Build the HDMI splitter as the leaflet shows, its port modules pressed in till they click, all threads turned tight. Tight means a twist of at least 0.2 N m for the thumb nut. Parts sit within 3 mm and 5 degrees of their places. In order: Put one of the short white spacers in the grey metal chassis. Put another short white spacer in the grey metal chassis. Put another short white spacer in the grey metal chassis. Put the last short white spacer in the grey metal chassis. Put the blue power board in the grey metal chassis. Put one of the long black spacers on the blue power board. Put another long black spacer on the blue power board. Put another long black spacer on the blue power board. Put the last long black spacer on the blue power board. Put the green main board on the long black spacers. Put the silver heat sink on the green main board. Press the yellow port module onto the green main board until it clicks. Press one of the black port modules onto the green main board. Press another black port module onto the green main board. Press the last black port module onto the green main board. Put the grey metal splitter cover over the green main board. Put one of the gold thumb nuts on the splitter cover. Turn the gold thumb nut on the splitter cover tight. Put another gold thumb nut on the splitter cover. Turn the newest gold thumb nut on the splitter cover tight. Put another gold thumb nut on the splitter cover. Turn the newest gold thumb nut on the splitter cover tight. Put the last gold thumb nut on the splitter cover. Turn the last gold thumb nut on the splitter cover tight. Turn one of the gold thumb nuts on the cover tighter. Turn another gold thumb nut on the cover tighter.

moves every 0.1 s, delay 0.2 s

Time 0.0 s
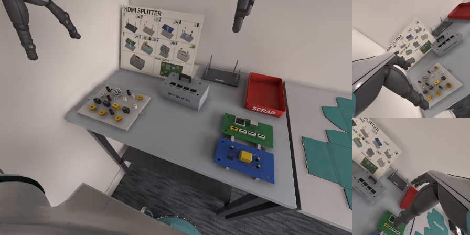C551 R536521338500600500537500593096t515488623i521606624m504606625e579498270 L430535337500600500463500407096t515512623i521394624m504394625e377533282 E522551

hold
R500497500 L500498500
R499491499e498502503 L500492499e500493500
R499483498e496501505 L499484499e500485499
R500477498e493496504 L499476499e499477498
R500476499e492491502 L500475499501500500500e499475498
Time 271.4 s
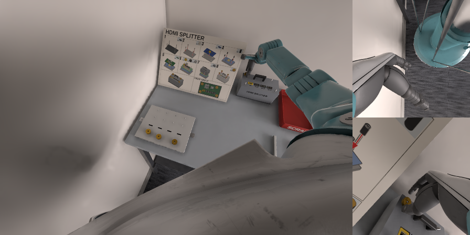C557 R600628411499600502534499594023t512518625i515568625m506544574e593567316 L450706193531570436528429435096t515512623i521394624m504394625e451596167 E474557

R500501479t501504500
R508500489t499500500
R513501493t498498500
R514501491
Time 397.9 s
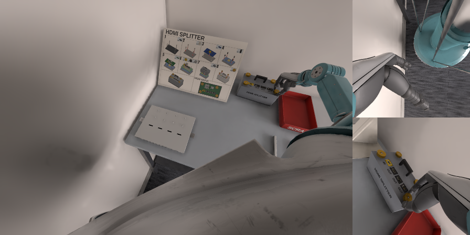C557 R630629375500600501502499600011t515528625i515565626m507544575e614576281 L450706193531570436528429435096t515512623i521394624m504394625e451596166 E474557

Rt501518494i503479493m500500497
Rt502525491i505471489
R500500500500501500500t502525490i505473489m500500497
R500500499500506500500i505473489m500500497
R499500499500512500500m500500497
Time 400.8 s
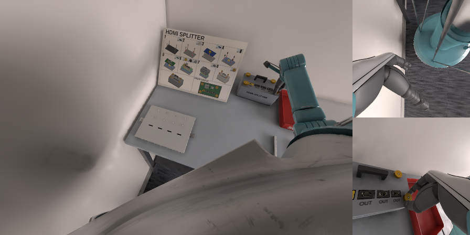C557 R630629375500600500591500541008t512531624i516563626m507545563e599586291 L450705193531570436528429435096t515512623i521394624m504394625e451596166 E474557

hold
hold
R499500499499505500500
R499500500499510500500
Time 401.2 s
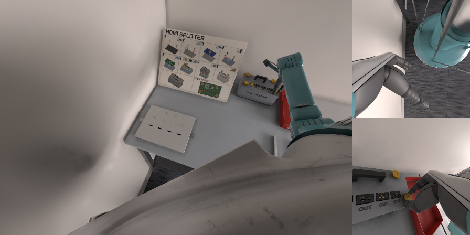C557 R629629375500600500594500535009t514530624i515563626m507545563e597587293 L450705193531570436528429435096t515512623i521394624m504394625e451596166 E474557

R499500500499512501500
R499500500500511501500
R499500500500507500500
hold
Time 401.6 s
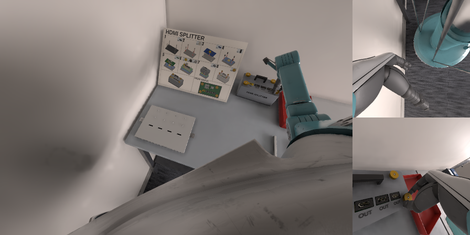C557 R630629375500600500597500525009t514530624i515563626m507545563e595586296 L450706193531570436528429435096t515512623i521394624m504394625e451596166 E474557

hold
R498500500500508501500
R498500500500513501500
R498500500500510501500
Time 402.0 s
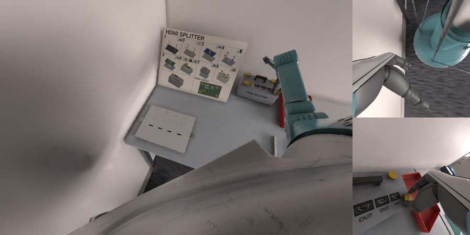C557 R630629375500600500598500518009t514530624i516563626m507545563e594586297 L450706193531570436528429435096t515512623i521394624m504394625e451596167 E474557

R499500500500505500500t511526490
hold
hold
R499500500500506501500
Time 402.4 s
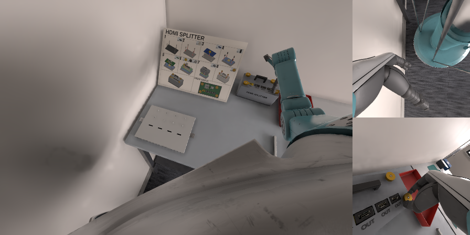C557 R629629375500600500600500507009t513530624i516563626m507545563e592585300 L450706193531570436528429435096t515512623i521394624m504394625e451596167 E474557

R499500500500511501500
R498500500500510500500
Rt512526490
hold
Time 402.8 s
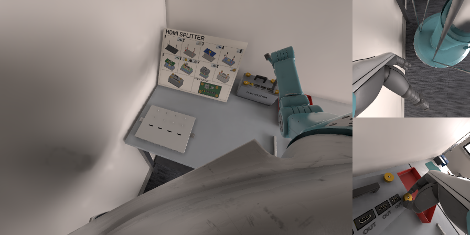C557 R629629375499600500600501500009t513530624i516563626m507545563e591584302 L450706193531570436528429435096t515512623i521394624m504394625e451596167 E474557

hold
R499500500500506501500
R499500500500511501500t513526490
R499500500500510500500
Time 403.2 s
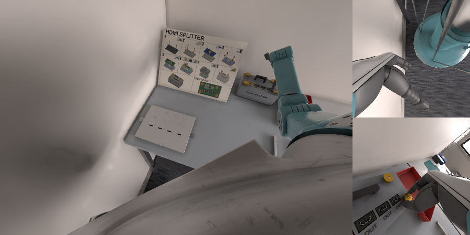C557 R629629375500600500600500496009t513530624i517563626m507545563e590584303 L450706193531570436528429435096t515512623i521394624m504394625e451596166 E474557

hold
hold
Rt511520494i502480493
Rt504507498i500493498
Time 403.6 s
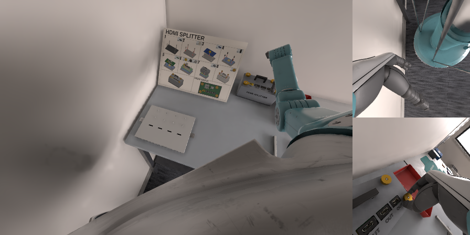C557 R629629375500600500599500486009t514530624i517563626m507545563e588582306 L450706193531570436528429435096t515512623i521394624m504394625e451596166 E474557

Rt500499500i500501500
Rt500499500i500501500
Rt501498500i500501500
Rt501498500i500501500
Rt501494500i500505499m500499502
Ri499506499m500499505
